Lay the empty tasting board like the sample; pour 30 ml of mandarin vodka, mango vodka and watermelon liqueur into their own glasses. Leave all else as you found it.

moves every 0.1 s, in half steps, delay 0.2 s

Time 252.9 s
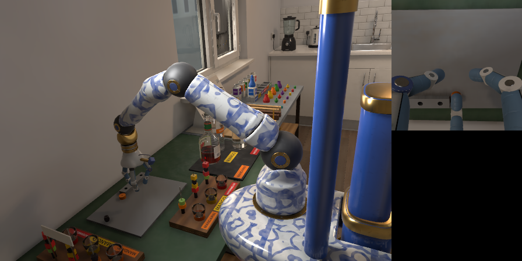C523 R425653487501600499416501446040t500472647i525514647m476514646e485545449

R425530541
R443522530
R468512517
hold
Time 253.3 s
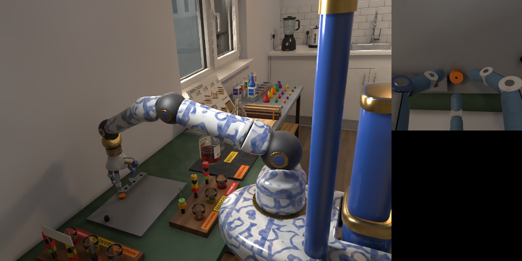C523 R408660496501600499416501445040t500472647i525514647m476514646e475568457

hold
R500500500
R500502500
R500516500
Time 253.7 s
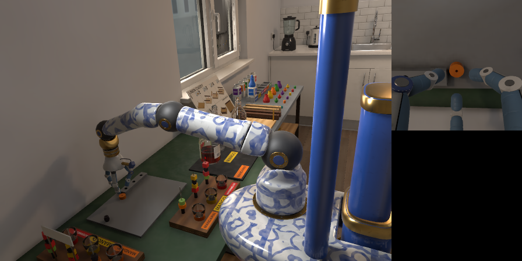C523 R406661497500600499416500446041t500472647i525514647m476514646e473575459

R500532500
R500540500
R500538500
R500528500
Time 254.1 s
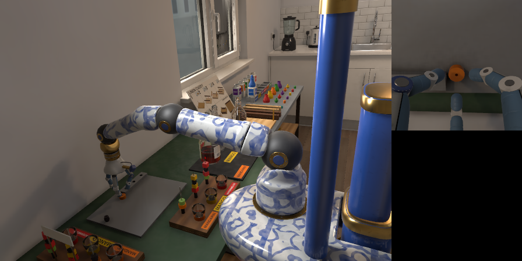C523 R405665497500600499416500446041t500472647i525514647m476514646e473577459

R500520500
hold
R500502500
hold
